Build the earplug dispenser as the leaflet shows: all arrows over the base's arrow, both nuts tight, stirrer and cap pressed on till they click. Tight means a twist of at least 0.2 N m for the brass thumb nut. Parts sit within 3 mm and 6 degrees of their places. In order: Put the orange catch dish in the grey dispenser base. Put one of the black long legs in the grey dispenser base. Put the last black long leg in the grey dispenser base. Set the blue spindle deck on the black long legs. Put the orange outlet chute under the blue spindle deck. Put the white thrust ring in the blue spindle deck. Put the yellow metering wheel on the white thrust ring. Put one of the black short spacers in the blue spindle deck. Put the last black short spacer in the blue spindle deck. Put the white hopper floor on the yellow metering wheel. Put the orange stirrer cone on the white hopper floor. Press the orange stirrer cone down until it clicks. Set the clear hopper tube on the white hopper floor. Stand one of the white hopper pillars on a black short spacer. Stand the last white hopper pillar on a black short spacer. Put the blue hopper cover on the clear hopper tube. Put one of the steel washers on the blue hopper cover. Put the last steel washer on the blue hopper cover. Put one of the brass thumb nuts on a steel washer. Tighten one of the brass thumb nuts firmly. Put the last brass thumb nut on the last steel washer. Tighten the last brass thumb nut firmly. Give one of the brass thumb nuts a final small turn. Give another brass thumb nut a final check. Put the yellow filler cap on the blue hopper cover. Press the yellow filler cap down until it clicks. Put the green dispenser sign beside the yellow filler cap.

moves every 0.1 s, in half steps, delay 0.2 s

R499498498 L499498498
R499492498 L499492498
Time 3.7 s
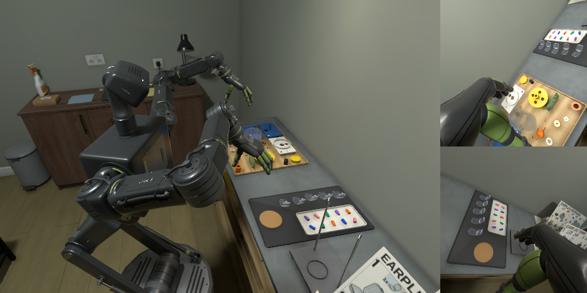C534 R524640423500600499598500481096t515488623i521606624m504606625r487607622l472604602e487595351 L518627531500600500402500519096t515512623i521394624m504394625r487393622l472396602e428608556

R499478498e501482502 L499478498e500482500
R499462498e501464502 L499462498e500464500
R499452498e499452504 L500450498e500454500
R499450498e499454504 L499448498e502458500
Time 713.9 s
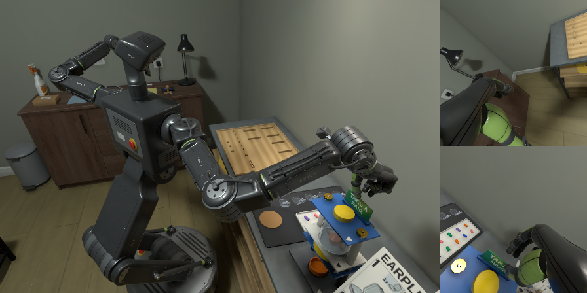C534 R593624373507600501593493536029t515525624i524569625m506569625r490540566l479539560e502611356 L386612597500600500433500426096t515512623i521394624m504394625r487393622l472396602e318593533

R442480528
R429488535
R425492537
R427492539
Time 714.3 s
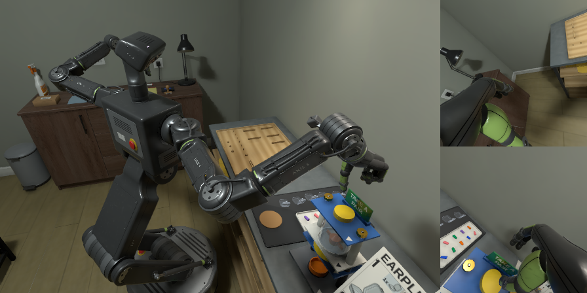C534 R584619377507600501593493536060t515509624i524584625m506584625r490540566l479539560e495612353 L386612597500600500433500426096t515512623i521394624m504394625r487393622l472396602e318594533

R437494534
R448494527
R462496520
R475498514
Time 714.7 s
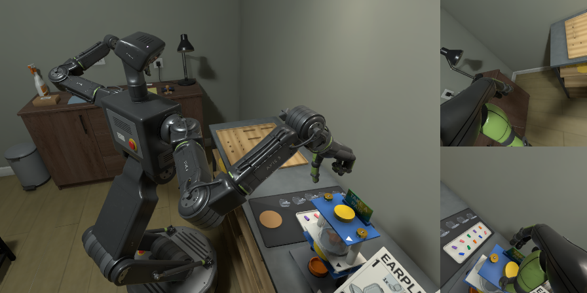C534 R569618384507600501593493536060t515509624i524584625m506584625r490540566l479539560e485614351 L386612597500600500433500426096t515512623i521394624m504394625r487393622l472396602e319594534

R489498509
hold
hold
hold
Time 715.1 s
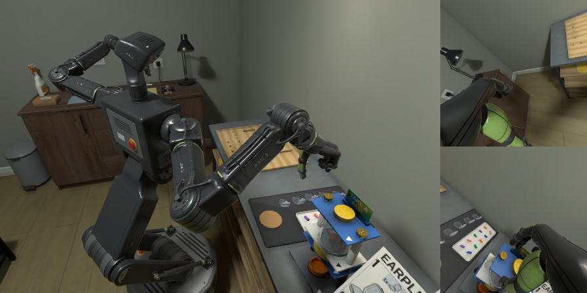C534 R564617387507600501593493536060t515509624i524584625m506584625r490540566l479539560e483614351 L386612597500600500433500426096t515512623i521394624m504394625r487393622l472396602e319594534

hold
hold
hold
hold
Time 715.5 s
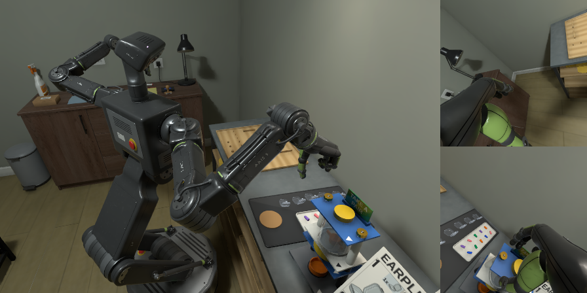C534 R564617387507600501593493536060t515509624i524584625m506584625r490540566l479539560e483614351 L386612597500600500433500426096t515512623i521394624m504394625r487393622l472396602e319594533

hold
hold
hold
hold
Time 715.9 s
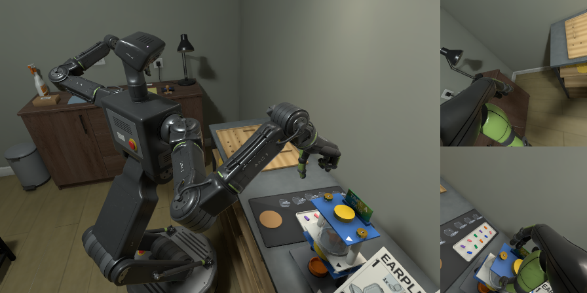C534 R564617387507600501593493536060t515509624i524584625m506584625r490540566l479539560e483614351 L386612597500600500433500426096t515512623i521394624m504394625r487393622l472396602e319594533

done
